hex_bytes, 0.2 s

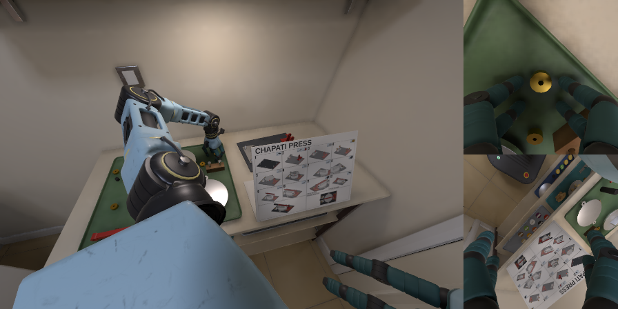R 197 281 1, -19 92 34, -82 -34 46, 112, tips 19 -66 131, 19 66 131, -19 66 131, -19 -66 131. L -95 597 575, 1 100 0, 80 0 -60, 42, tips 19 29 131, 19 -29 131, -19 -28 131, -19 29 131. Base. Head 60 46. Camera 1438, 0 72 70, 100 0 0

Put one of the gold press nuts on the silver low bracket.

8008008008008008000008008008008008008008008008008008008008017FE808800800800A2F8007E580680081E80880081C8068007E4806800800800800800
